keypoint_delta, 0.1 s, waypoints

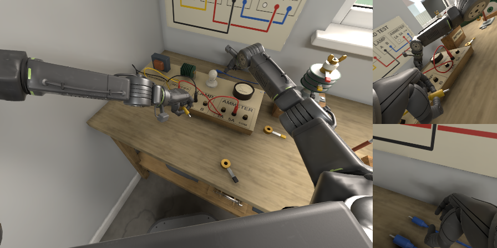R 194 451 655, -44 87 24, 49 0 87, 13, tips 14 21 91, 14 58 92, 5 36 62, -8 34 55, -18 33 50. L -2 417 358, 22 97 9, -75 23 -62, 2, tips 14 -28 90, 16 -47 91, 5 -38 53, -9 -35 47, -18 -35 42. Base. Camera 483, 0 81 58, 100 0 0

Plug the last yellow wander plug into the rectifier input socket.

R500500499497500498502499505t499499500i500500500m500500499r500500500l500500500 L479480493506489559503487544t502481489i504518488m500500500r500501501l500500500 B500500500
